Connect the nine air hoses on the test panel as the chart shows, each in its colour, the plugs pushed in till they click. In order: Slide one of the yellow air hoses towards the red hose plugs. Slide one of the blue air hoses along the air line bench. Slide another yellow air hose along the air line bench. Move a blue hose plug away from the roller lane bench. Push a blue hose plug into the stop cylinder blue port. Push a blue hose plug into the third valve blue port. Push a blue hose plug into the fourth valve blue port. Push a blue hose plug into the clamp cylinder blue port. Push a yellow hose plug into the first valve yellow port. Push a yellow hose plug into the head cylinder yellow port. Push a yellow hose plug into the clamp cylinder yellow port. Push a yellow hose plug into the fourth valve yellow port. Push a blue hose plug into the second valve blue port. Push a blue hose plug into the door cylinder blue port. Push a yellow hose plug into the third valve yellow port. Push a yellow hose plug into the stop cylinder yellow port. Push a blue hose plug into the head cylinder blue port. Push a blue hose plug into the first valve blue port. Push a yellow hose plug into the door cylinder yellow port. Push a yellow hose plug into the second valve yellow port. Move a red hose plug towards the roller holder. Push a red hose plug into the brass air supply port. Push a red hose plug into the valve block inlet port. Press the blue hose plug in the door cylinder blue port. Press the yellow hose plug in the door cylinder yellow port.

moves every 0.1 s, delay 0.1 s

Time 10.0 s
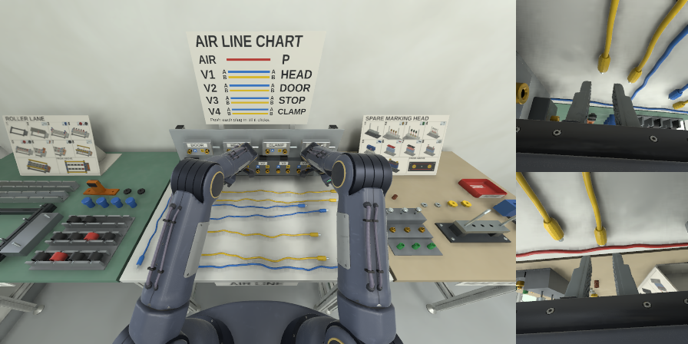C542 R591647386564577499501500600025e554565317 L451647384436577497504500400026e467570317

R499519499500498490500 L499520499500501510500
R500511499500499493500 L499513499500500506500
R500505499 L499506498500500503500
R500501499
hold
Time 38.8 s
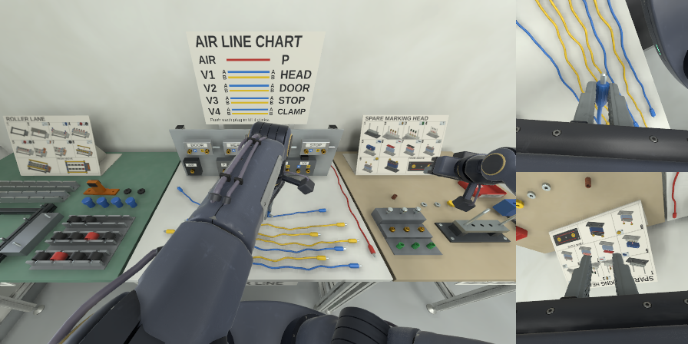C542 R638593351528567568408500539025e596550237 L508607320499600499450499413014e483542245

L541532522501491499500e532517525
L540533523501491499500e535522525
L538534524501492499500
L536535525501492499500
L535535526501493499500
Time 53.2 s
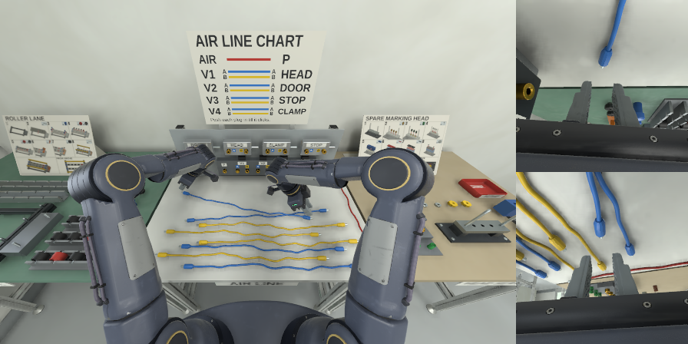C542 R552644349559580489519499598025e565557308 L416644382441580512481500402025e428562308

R499508499499500496500 L500508499501502504500
R498517500498499492500 L501516498502504508500
R498524500498499489500 L501524498502506510500
R499524500498499489500 L500524499503506511500
R500519499499499491500 L499519499503505510500
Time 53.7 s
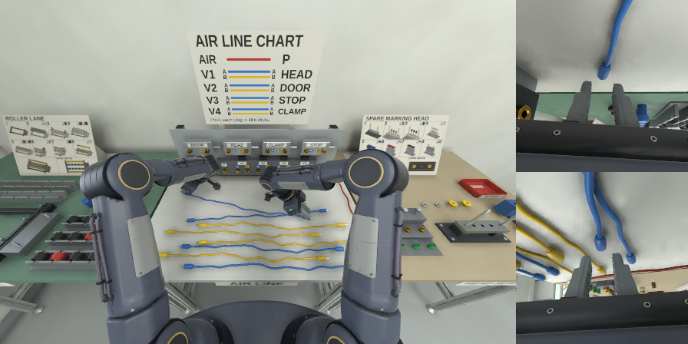C542 R551651349568573487519500598025e559562313 L416651382434573517475500403025e431563310

R500513499499499494500 L500513499502503507500
L500506499501502503500
R501502499500500499500
hold
R500500499500500500475 L500499499500500500475
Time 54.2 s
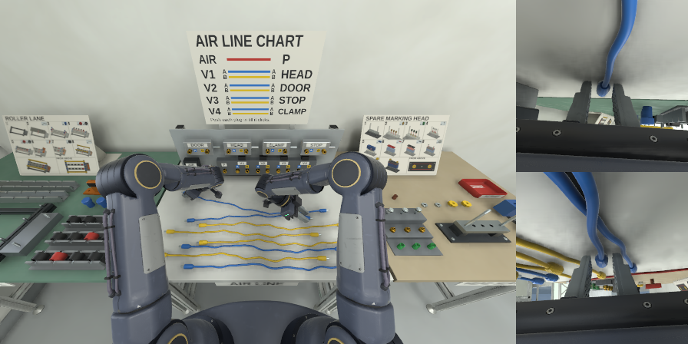C542 R551656349573567487518500598025e554567318 L415656382429567522470500404025e434566314

hold
R500499499
hold
L501499499
hold
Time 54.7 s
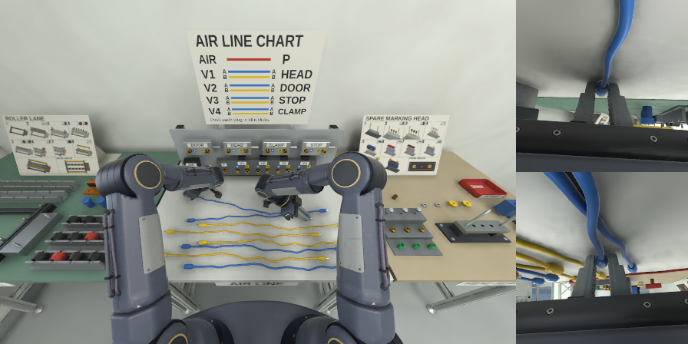C542 R551656349573567487518500598014e554567318 L415656382429567522470500405014e434566314

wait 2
R500492500500497500500 L501495499500501500500
R498483501501494500500 L501489499500502500500
R495472502501489501500e505484486 L503479499500505500500
R492466503501485501500e507481482 L504472499500508500500
R489468504501483501500 L506470498501510499500
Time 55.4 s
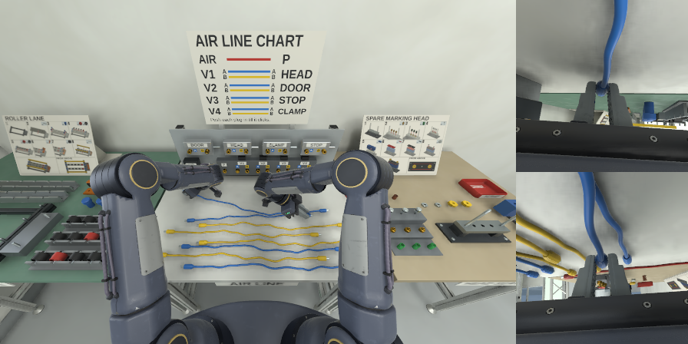C542 R550650350574567494509499600014e555563314 L416652382430567524467500406014e434563311

R485472505502482501500 L507471497501511499500
R482476505502481501500 L508473497501513499500
R482477506501481501500 L509474497501514499500
R481477505501481501500 L510475496501515499500
R481478505502481501500 L510475496500515499500
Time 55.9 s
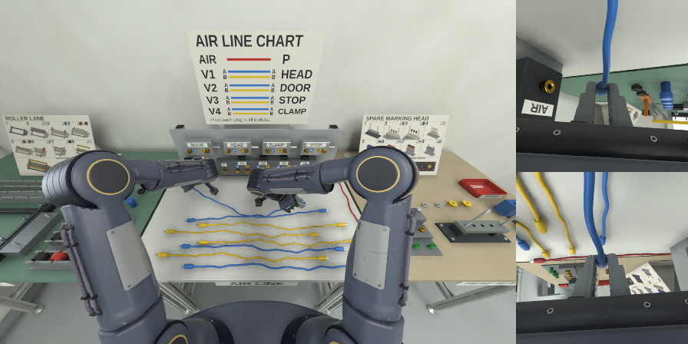C542 R542636353570569519477497597014e556554305 L420638381437567540448502415014e430553299

R481479505502481501500 L509476495500515499500
R481479506501481501500 L508476496501515499500
R481481506501481502500 L507476497501514499500
R480483507502481502500 L506476498501514499500
R480484507502481501500 L504475498501515499500
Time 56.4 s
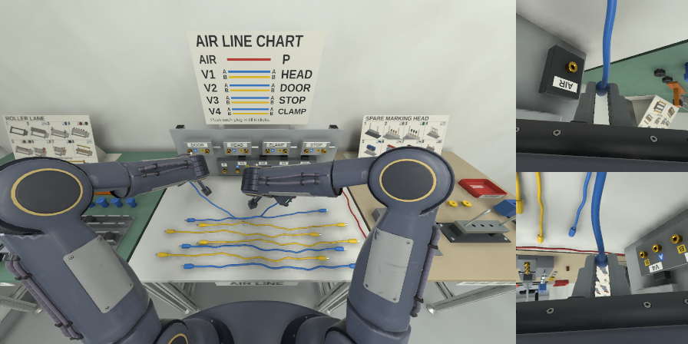C542 R532625357558569543446494584014e559549298 L424626380451568555427504432014e426546285

R479485507502481501500e509496492 L502475498501515499500
R480487506501481501500 L500475499500514499500
R480487507501481501500 L499476500500514499500
R480488507502481502500 L499477501501515499500
R479488506502481502500 L499480502501515499500
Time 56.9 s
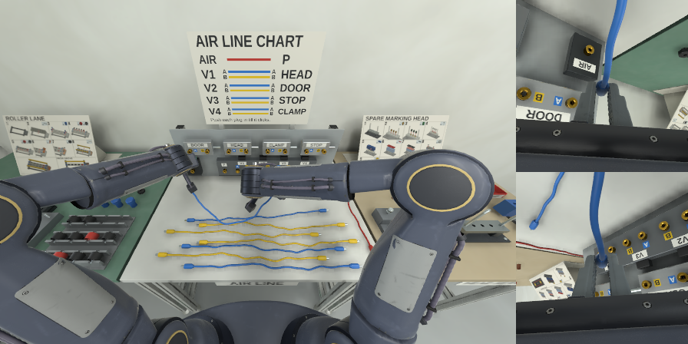C542 R521618361539569561421491560014e563546293 L425613379468568566412505453014e421543272

R479488506501481501500 L500485505501515499500
R479487507501480501500 L501490509501515499500
R479488506502481502500 L502498514501515500500
R479488505502481502500 L502504517501515500500
R479488505502481502500 L503509519501515499500
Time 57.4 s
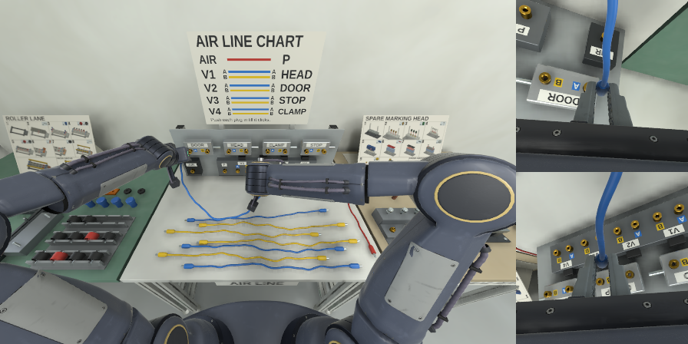C542 R510612364514568572405488530014e567545288 L425607384488567573403507478014e419543267

R480488505501481501500 L503510518501514499500
R483490503501484501500 L502508514501511500500
R488492502501489501500 L502504509501507500500
R494495501501494501500
L501500500500501500500
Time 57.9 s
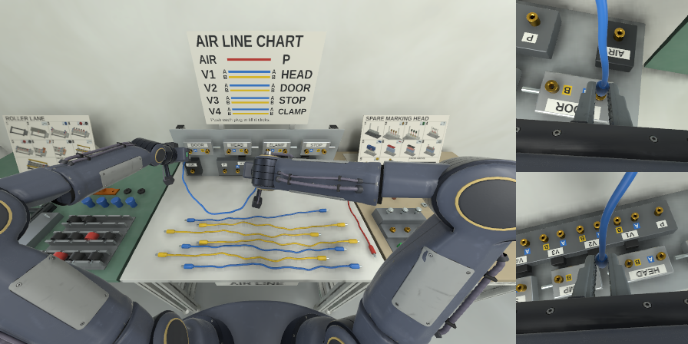C542 R501607367491566575401485501014e571545286 L426612392505566575400509499014e413548274

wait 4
R501500499
hold
R501500499
hold
hold
L500499504
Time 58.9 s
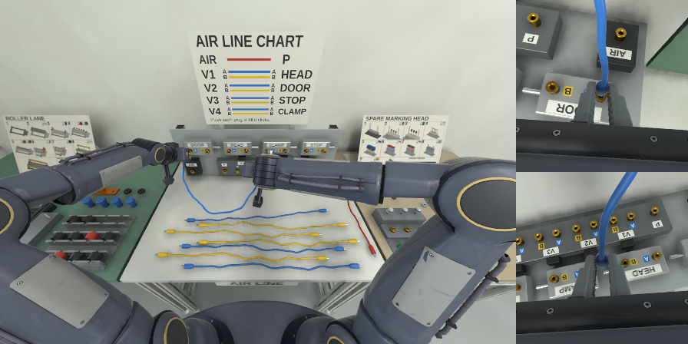C542 R500607367489566575401485499014e571545286 L426612392505566575400509499014e412548275

L500499509499500500500
L500499513
L501499514
L500499516e496509516
L502499516e496510516
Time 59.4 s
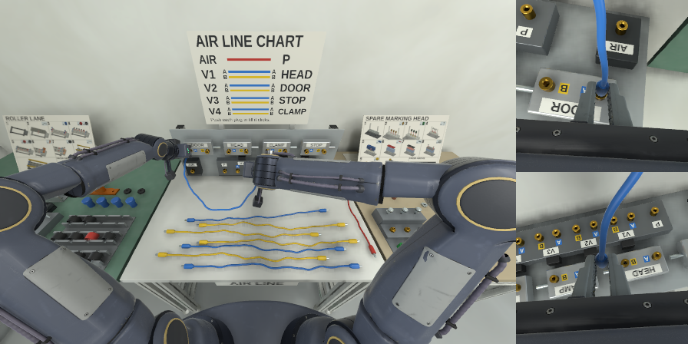C542 R500607367489566575401485499014e571545286 L425612398505567574400509499014e412550279

L501499511
L500499509
L500499502
L500499495
L501499494
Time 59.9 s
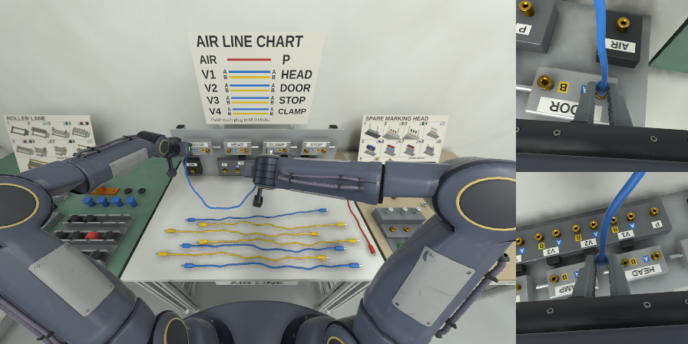C542 R500607367489566575401485499014e571545286 L425612400505568573400509499014e411552282

R501499498
R501499497500500500500
hold
hold
R508499499 L501499491
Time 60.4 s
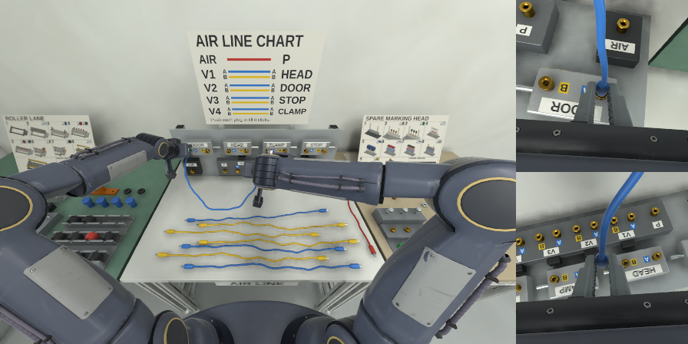C542 R500607367490566574401485499014e571545286 L426612398505567574400509499014e411551280

R515499499 L502499483
R520499499 L509498475
R518499499 L520498473
R512499499 L536499480
R505500499 L550500491
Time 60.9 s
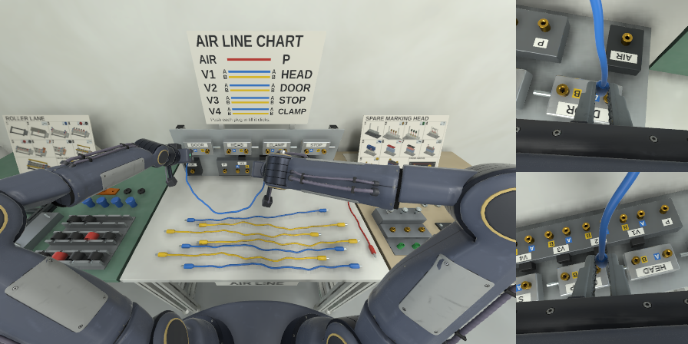C542 R507607367489566575401485499014e575544282 L431612389505567574400509499014e413547273

L556500498
L559499498
L557499497
L554499499e517501519
L539500508
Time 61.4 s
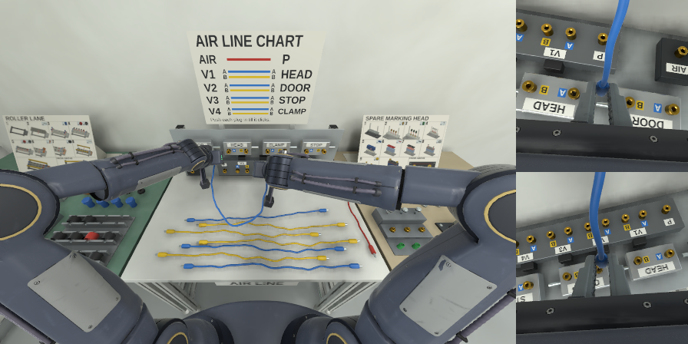C542 R508607367490566574401485499014e575544281 L459612388505567574400508499014e423544278

L523500516
L509499513
hold
hold
hold
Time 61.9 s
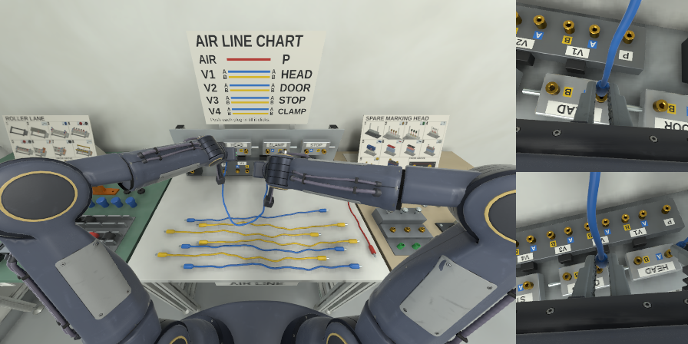C542 R508607367490566574401485499014e575543281 L468612392505567574400509499014e427546285

hold
hold
hold
L499499499
hold
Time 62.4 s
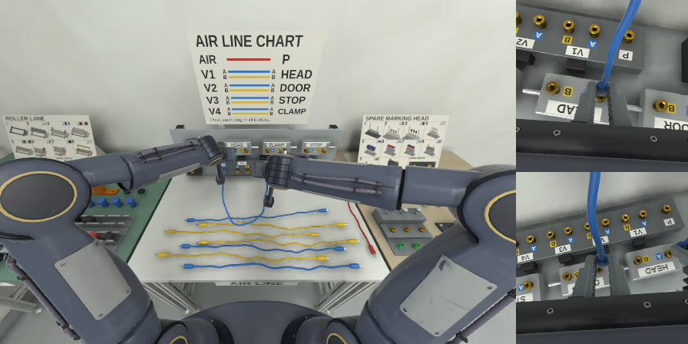C542 R508607367489566574401485499014e575543281 L468612392505567574400509499014e427546285

hold
hold
L500499504499501500500
L500500509498502500500
L500500513
L500500514
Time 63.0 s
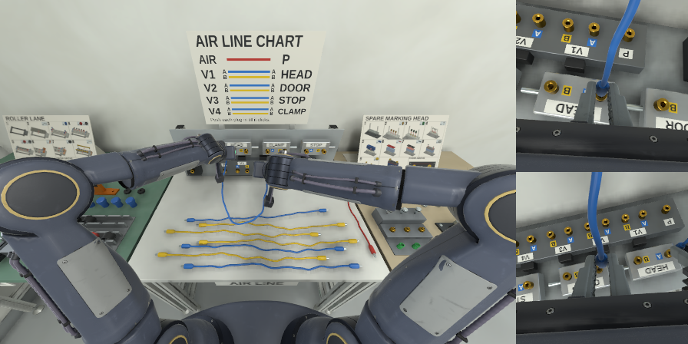C542 R508607367489566574401485499014e575544281 L468612394506568573400509501014e427547287

L500499516
L500499516
L500499511
L500499508
L500499501
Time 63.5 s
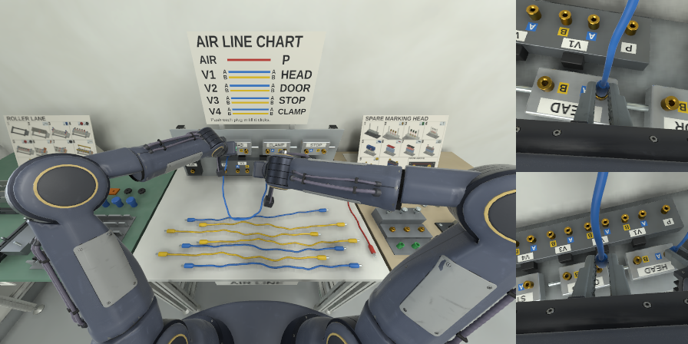C542 R508607367489566575401485499014e575544282 L468612401506570571400509501014e427550293

L500499495
L500499493
hold
hold
hold
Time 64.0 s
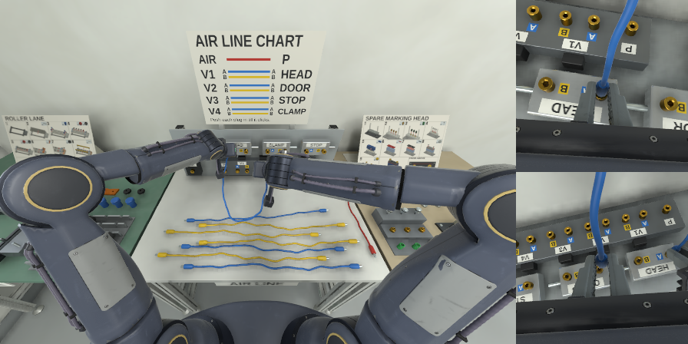C542 R508607367490566574401485499014e575544281 L468612398507568573400509501014e427548290

hold
hold
R508499499 L500499492
R518499499 L501499484
R533499498 L509498475
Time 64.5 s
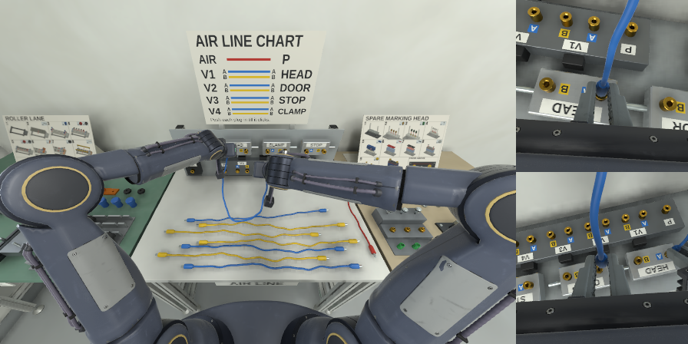C542 R509607367490566574401485499014e575543280 L468612397507568573400509501014e427548289

R546499499 L519499472
R552499499 L536499480
R553499499499500500500 L549500492
R554500500 L557500498
R551500500 L557500498e529507523
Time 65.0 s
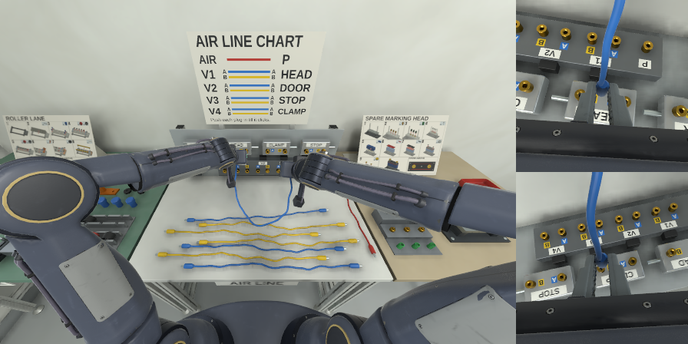C542 R531607367489566574401485499014e581541264 L481612388507568573400509501014e433545287

R543499499 L558499497500500500500
R530498499 L553499499
R516498499 L540499508
L521500516
L508500513
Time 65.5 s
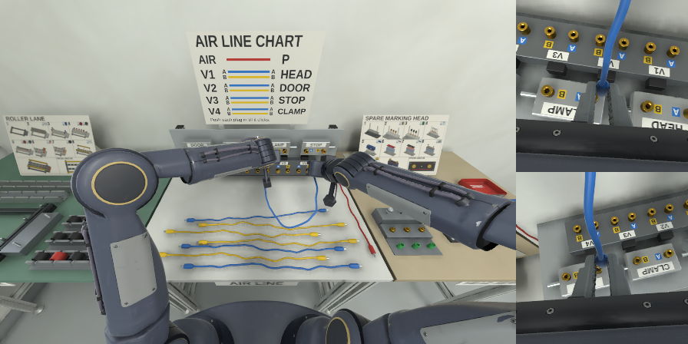C542 R550607368489566574401485499014e580540255 L508612389506569573400508500014e447549297

hold
L499498499
hold
hold
hold
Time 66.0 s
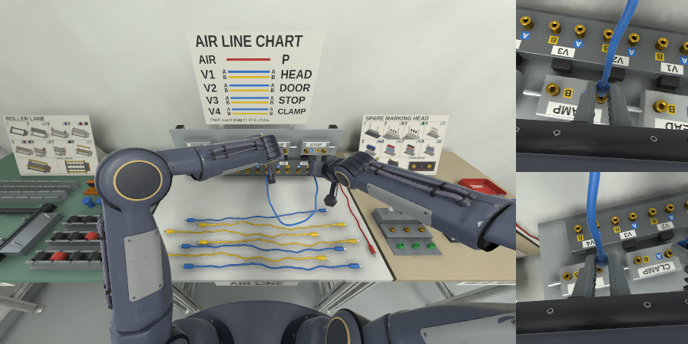C542 R550607367490566574401485499014e580540255 L510612393506568573400508501014e450551300

R498499499
hold
hold
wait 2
L500499500
L499499504499500500500
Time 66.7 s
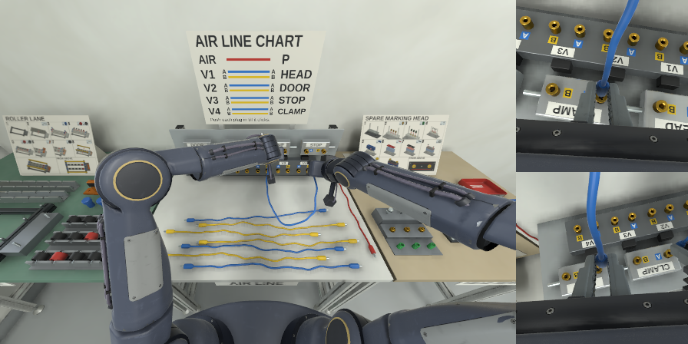C542 R550607367489566574401485499014e580540255 L510612393506568573400508501014e450551300

L499499509498500500500
R499500499 L499499513
L499499515
L499499516
L499498516
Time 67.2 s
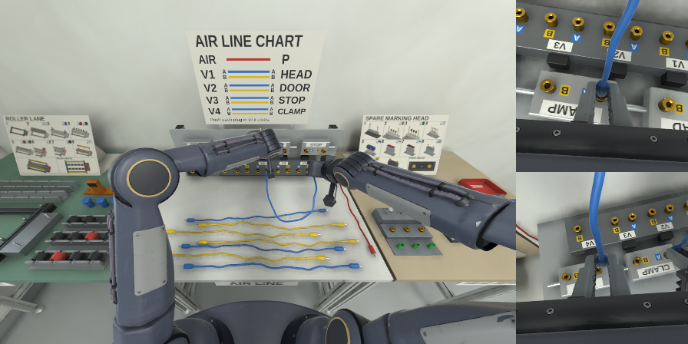C542 R550607368490566574401485499014e580540255 L510612398506570571400508500014e451553303

L500500513
L500499508
L500499501
L499499495
L500499493
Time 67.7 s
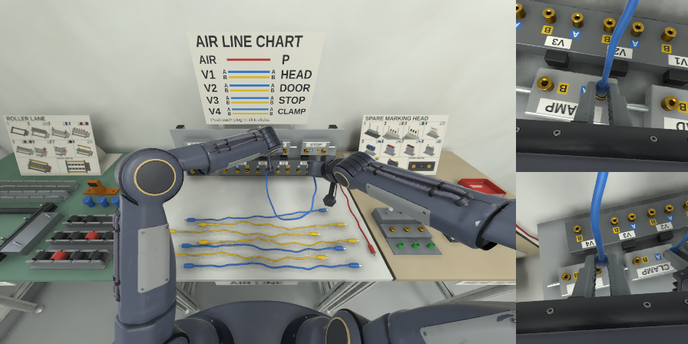C542 R550607368490566574401485499014e580540255 L510612400506570571400508500014e452555305

hold
hold
hold
hold
hold
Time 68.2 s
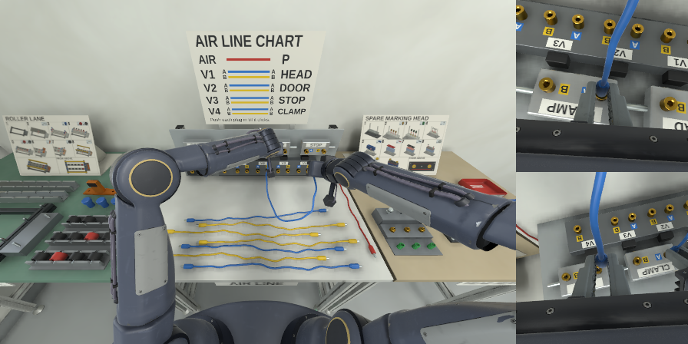C542 R550607367490566574401485499014e580540255 L510612399506570571400508500014e451554304

L499499498
L499498497
hold
hold
hold
R508499499 L500499492
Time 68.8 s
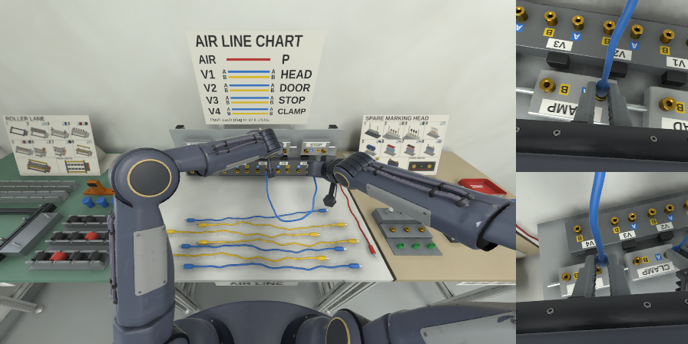C542 R550607367490566574401485499014e580540255 L510612398506570571400508501014e451553303

R518499499 L501499484
R532499499 L508499475
R543499499 L518499473500500499500
R551499499 L534499481500500498500e516502502
R553498499 L548500491499500497500
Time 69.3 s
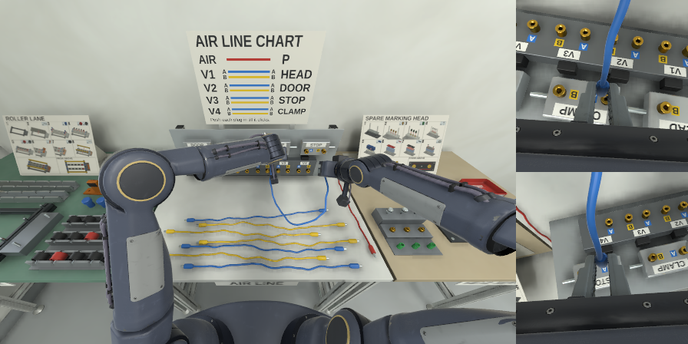C542 R562607368489567574401485500014e579540252 L514612390507569572400509501014e452550299

R552499500 L555501498499500497500
R551499499 L558500498500500496500
R541499499 L557499497501500496500
R530499499 L554499499501500496500
R515499499 L539499508
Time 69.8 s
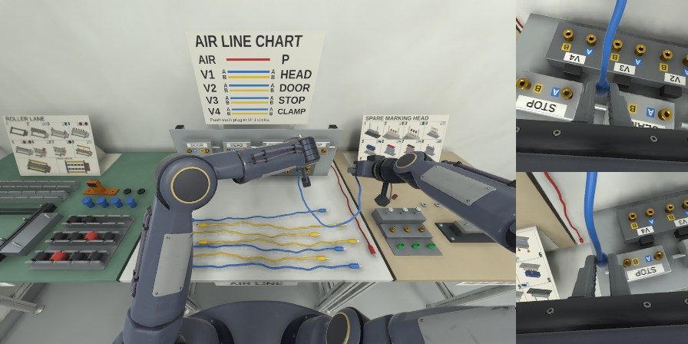C542 R587607368489566574401485499014e579540252 L541612388511570571401515500014e470557304

L521499516
L506498513
hold
hold
L499499499500500499500
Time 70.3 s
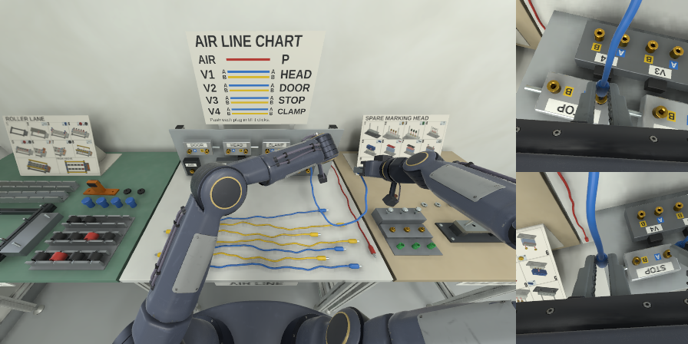C542 R591607368490566574401485499014e580540253 L552612393512569571401517500014e480565307

hold
hold
L499499502
L498498507499500500500
L498499512498500500500
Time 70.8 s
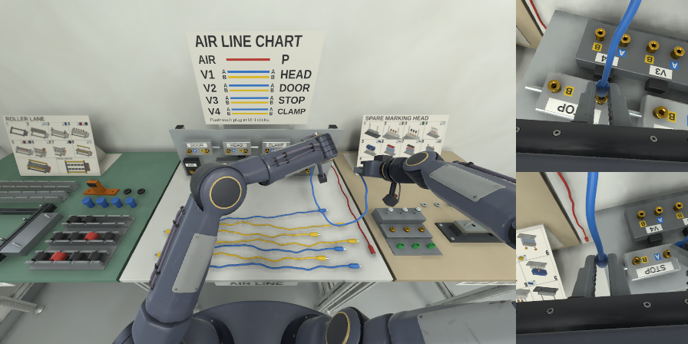C542 R591607368490566574401485499014e580540253 L553612393512569571402517500014e480565308

L498500514
L499499515
L499498516
L499499516
L499499513
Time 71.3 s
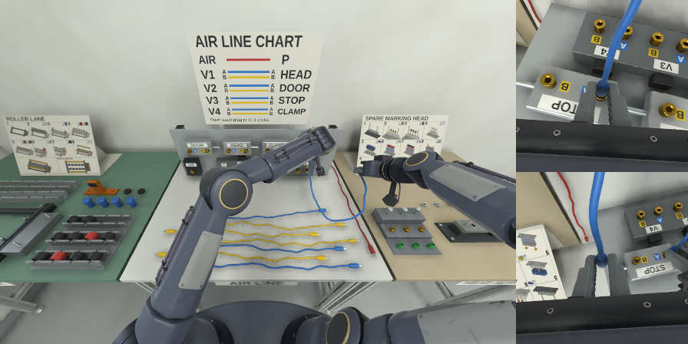C542 R591607368490566574401485499014e580540253 L552612399512571569401517500014e483571311

L499499504
L499499496
L499499493
hold
hold
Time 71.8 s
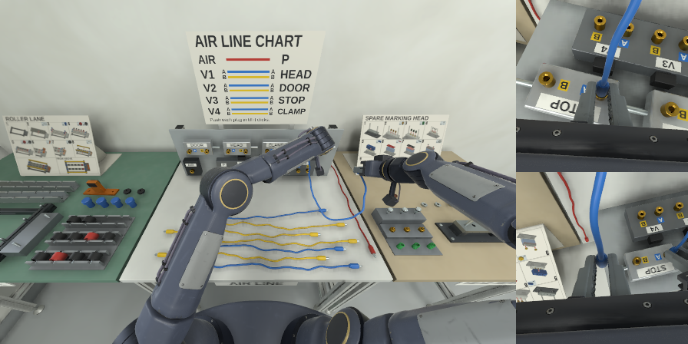C542 R591607368490567574401485499014e580540253 L552612400512570570402517500014e482570311

hold
L499499495
R499499498 L499499500
L499499505
L499499506
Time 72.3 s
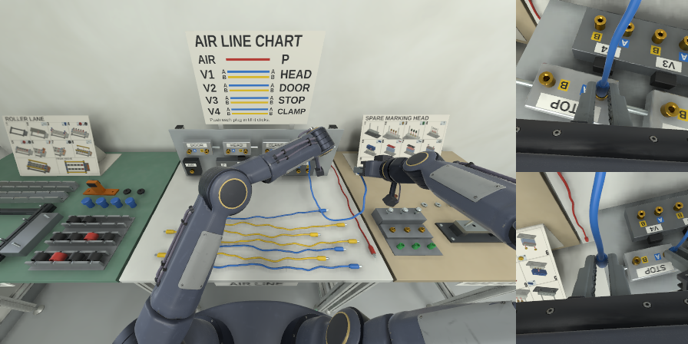C542 R591607368490566574401485499014e579540253 L552612400513570570402517500014e482570311

hold
L499499504
L499499502501500500511
hold
hold
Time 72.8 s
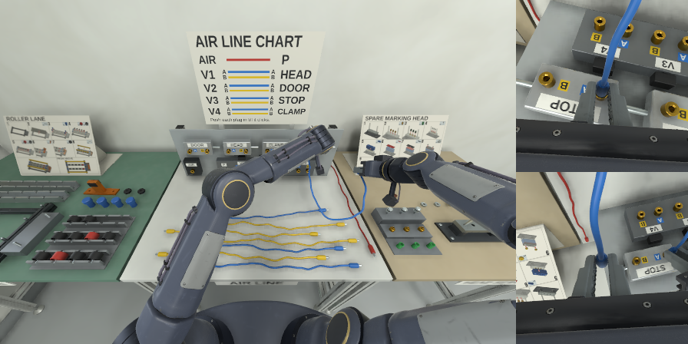C542 R592607368490566574401485499014e580540254 L552612401512571569401517500014e484572312

L499499502
L499500500501501499500
hold
L498496496
L497488489
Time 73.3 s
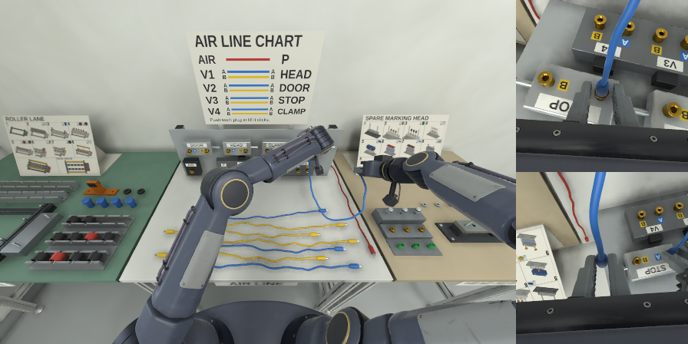C542 R591607368490566574401485499014e580540253 L552612401513571570402517501025e483571311

R498499499 L494479479500499500500e490483492
R491499498 L486473471500497500500e483475487
R481500497 L475476469499494500500
R465502496501500499500 L460485472499493500500
R453503494500500498500 L448496477499492500500
